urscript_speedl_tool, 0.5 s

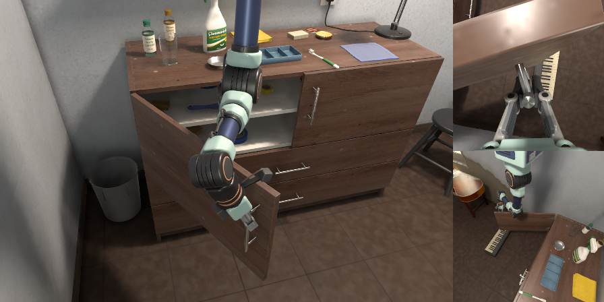R 65 651 542, 38 90 20, 47 -1 -88, 12. Base. Camera 1392, 1 62 78, 100 -1 0

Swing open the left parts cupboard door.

speedl(in_tool([-0.221, 0.023, -0.103, -0.17, 0.00, 0.38]), a=5)
rq_move(255)
set_base([0.000, 0.000, 0.000])
